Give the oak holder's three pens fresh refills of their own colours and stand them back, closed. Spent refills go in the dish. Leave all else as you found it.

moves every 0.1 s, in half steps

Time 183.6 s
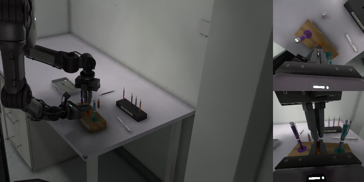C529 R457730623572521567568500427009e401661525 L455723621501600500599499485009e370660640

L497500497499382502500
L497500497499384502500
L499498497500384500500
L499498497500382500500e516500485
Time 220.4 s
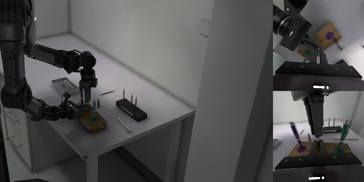C529 R457730623572521567568500427009e401661525 L454721621500600500521500598009e371660641

L498508499
L498498499
hold
hold
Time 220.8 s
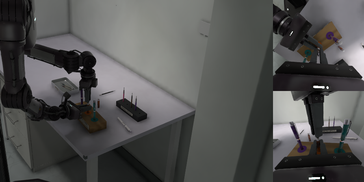C529 R457730623572521567568500427009e401661525 L455721621500600500521500598009e371660642

hold
hold
hold
L499500504
L498500506
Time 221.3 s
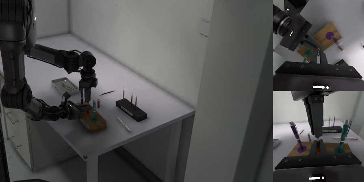C529 R457730623572522566568499427009e401661525 L454721621500600500522500598009e371660641

L496500499
L496500494
L501500496
L506500502
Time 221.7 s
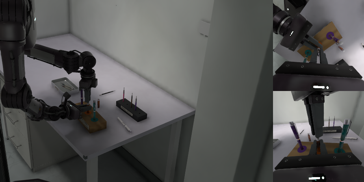C529 R457730623572521567568500427009e401661525 L455721621500600500521500598009e371660642

L499500504
L492500504
L494502500
L498504499
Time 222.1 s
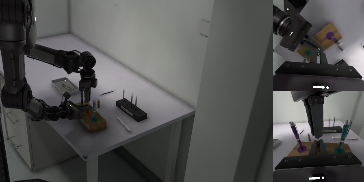C529 R457730623572521567568499427009e401661525 L454721621500600500521500598009e370660641

hold
L500500500
hold
hold
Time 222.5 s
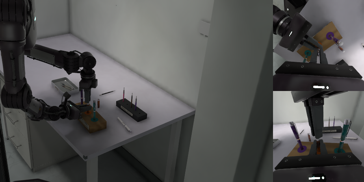C529 R457730623572521567568500427009e401661525 L454722621500600500521500598009e371660641

L500500500
L500504500
L498506499
L498506499
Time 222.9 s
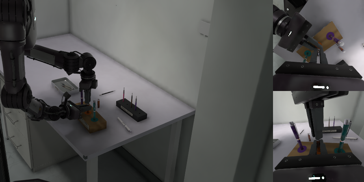C529 R457730623571521567568500427009e401661525 L454723621500600500521500598009e371660640

L498506499
L498508499
L498498499
hold
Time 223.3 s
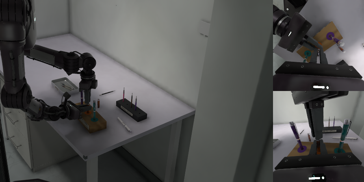C529 R457730623572521567568500427009e401661525 L454723621500600500521500598009e371660640

hold
hold
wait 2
L503500499
L504500500
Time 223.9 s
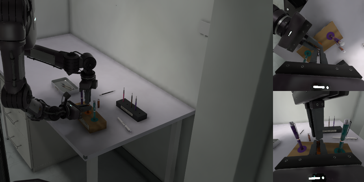C529 R457730623572521566568500427009e401661525 L455723621499600500521500598009e371660640

L499500502
L493500506
L494500500
L498500493
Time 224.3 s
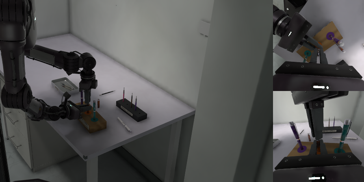C529 R457730623572521567568500427009e401661525 L454723621500600500521500598009e370660640

L501500498
L504500508
L497500503
L492500499
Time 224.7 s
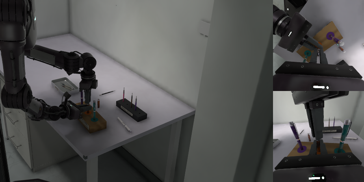C529 R457730623571521567568500427009e401661525 L454723621500600500521500598009e371660639

L497500497
L505500498
L504502500
L499502502
